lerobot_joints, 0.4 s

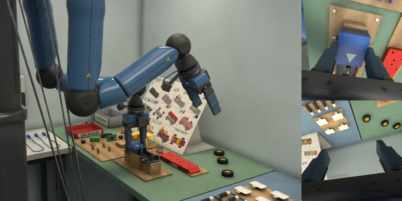R joints 11 -11 134 1 -93 -3, 439 -282 295, 50 -7 -86, 14 99 0, 94. L joints -29 -1 90 0 -89 -61, 386 48 81, 1 0 -100, 100 0 1, 55. Torso joints 831. Base. Camera -414 -1189 595, 56 80 -23, 82 -57 2
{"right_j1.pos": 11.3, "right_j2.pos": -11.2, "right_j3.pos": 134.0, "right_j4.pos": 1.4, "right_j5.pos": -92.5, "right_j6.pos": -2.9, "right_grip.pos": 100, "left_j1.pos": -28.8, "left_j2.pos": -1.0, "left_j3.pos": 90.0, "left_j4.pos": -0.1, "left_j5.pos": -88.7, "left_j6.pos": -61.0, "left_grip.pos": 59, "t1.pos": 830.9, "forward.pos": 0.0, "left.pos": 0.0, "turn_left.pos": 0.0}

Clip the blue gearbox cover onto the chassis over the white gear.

{"right_j1.pos": 11.3, "right_j2.pos": -10.7, "right_j3.pos": 133.5, "right_j4.pos": 1.4, "right_j5.pos": -92.7, "right_j6.pos": -2.9, "right_grip.pos": 100, "left_j1.pos": -28.5, "left_j2.pos": -0.3, "left_j3.pos": 86.9, "left_j4.pos": 0.0, "left_j5.pos": -86.6, "left_j6.pos": -61.2, "left_grip.pos": 48, "t1.pos": 830.1, "forward.pos": -0.1, "left.pos": 0.1, "turn_left.pos": 0.0}
